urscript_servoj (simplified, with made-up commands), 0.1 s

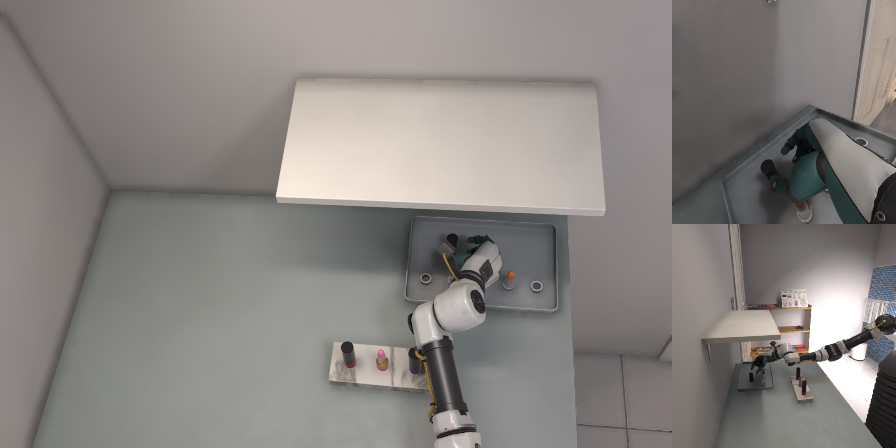R joints 34 42 64 5 -45 102, 609 -665 70, 77 1 -64, 2 -100 0, 20, tips 15 22 124, 15 72 125, 6 43 74, -10 40 66, -21 39 60. Torso joints 241. Base. Camera -42 -217 1438, 51 -15 -85, -43 -90 -10
servoj([0.6015, 0.7364, 1.1183, 0.0792, -0.7907, 1.7728])
rq_move(202)
set_thumb([0.015, 0.022, 0.124])
set_index([0.015, 0.072, 0.125])
set_middle([0.006, 0.043, 0.074])
set_ring([-0.010, 0.040, 0.066])
set_little([-0.021, 0.039, 0.060])
set_torso([0.241])
set_base([0.000, 0.000, 0.0000])

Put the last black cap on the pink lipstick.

servoj([0.7093, 0.6632, 0.9529, 0.0014, -0.7144, 1.7452])
rq_move(217)
set_thumb([0.015, 0.025, 0.124])
set_index([0.015, 0.069, 0.125])
set_little([-0.021, 0.039, 0.059])
set_base([0.000, 0.000, -0.0007])
